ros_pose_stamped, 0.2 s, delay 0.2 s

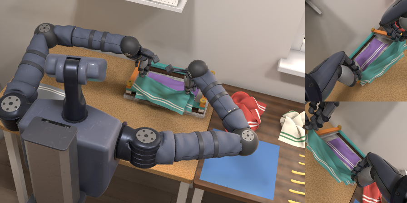R 528 -274 940, 3 0 -100, 98 20 3, 0, tips 15 30 123, 20 44 123, 3 43 123, -12 47 122, -27 49 109. L 532 -92 971, 4 0 -100, -97 24 -4, 0, tips 16 -27 123, 20 -40 121, 5 -40 121, -12 -47 122, -28 -49 110. Base. Camera -839 -427 2144, 71 15 -69, 28 -96 8
right_pose: {position: {x: 0.5278, y: -0.2745, z: 0.9403}, orientation: {x: 0.631, y: 0.776, z: 0.010, w: 0.010}}
right_gripper: {position: 0.0000}
right_thumb: {thumb_x: 0.0150, thumb_y: 0.0302, thumb_z: 0.1231}
right_index: {index_x: 0.0205, index_y: 0.0439, index_z: 0.1234}
right_middle: {middle_x: 0.0034, middle_y: 0.0432, middle_z: 0.1233}
right_ring: {ring_x: -0.0125, ring_y: 0.0474, ring_z: 0.1220}
right_little: {little_x: -0.0273, little_y: 0.0488, little_z: 0.1090}
left_pose: {position: {x: 0.5316, y: -0.0918, z: 0.9709}, orientation: {x: -0.614, y: 0.789, z: -0.012, w: 0.016}}
left_gripper: {position: 0.0000}
left_thumb: {thumb_x: 0.0160, thumb_y: -0.0270, thumb_z: 0.1233}
left_index: {index_x: 0.0201, index_y: -0.0397, index_z: 0.1214}
left_middle: {middle_x: 0.0048, middle_y: -0.0403, middle_z: 0.1214}
left_ring: {ring_x: -0.0123, ring_y: -0.0468, ring_z: 0.1217}
left_little: {little_x: -0.0276, little_y: -0.0491, little_z: 0.1096}
base: {forward: 0.0000, left: 0.0000, turn_left: 0.000}

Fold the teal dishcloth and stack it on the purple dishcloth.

right_pose: {position: {x: 0.5425, y: -0.2734, z: 0.9369}, orientation: {x: 0.631, y: 0.776, z: 0.009, w: 0.010}}
right_thumb: {thumb_x: 0.0181, thumb_y: 0.0577, thumb_z: 0.1117}
right_index: {index_x: 0.0187, index_y: 0.0291, index_z: 0.1154}
right_middle: {middle_x: 0.0052, middle_y: 0.0377, middle_z: 0.1199}
right_ring: {ring_x: -0.0125, ring_y: 0.0481, ring_z: 0.1217}
right_little: {little_x: -0.0279, little_y: 0.0487, little_z: 0.1087}
left_pose: {position: {x: 0.5490, y: -0.0915, z: 0.9720}, orientation: {x: -0.614, y: 0.789, z: -0.012, w: 0.016}}
left_thumb: {thumb_x: 0.0182, thumb_y: -0.0528, thumb_z: 0.1134}
left_index: {index_x: 0.0186, index_y: -0.0299, index_z: 0.1158}
left_middle: {middle_x: 0.0051, middle_y: -0.0379, middle_z: 0.1196}
left_little: {little_x: -0.0275, little_y: -0.0490, little_z: 0.1096}
base: {forward: 0.0002, left: 0.0000, turn_left: 0.000}
